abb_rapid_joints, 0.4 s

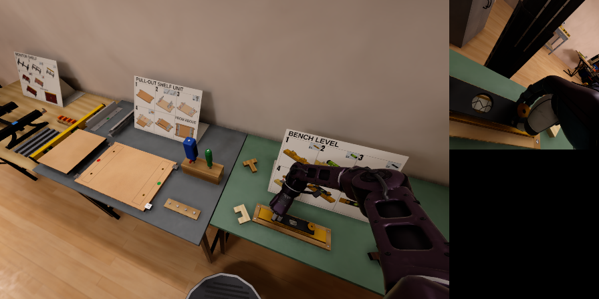R joints 67 27 -124 56 -46 65 43, 406 -168 885, 0 0 -100, -84 55 0, 19, tips 14 23 104, 20 54 105, 5 56 105, -8 35 47, -18 35 43. Torso joints 868. Base. Camera 127 5 1585, 64 9 -77, 13 -99 0
MoveAbsJ [67.2,26.8,-123.7,56.1,-45.9,64.8,42.9], vmax, fine, tool0;
g_MoveTo 19.2;
Set_thumb [13.9,22.8,104.1];
Set_index [20.4,53.6,105.1];
Set_middle [5.4,55.7,104.9];
Set_ring [-8.4,35.3,47.0];
Set_little [-18.4,35.4,42.6];
Set_torso [868.4];
Set_base [0.0,0.0,0.0];

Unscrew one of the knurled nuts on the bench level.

MoveAbsJ [70.9,14.1,-132.7,58.1,-67.5,75.4,15.2], vmax, fine, tool0;
g_MoveTo 4.2;
Set_thumb [11.1,43.8,97.1];
Set_index [18.4,44.6,102.1];
Set_middle [4.7,45.6,100.7];
Set_ring [-8.5,35.7,47.1];
Set_little [-18.1,35.5,42.4];
Set_base [0.0,-0.1,0.0];
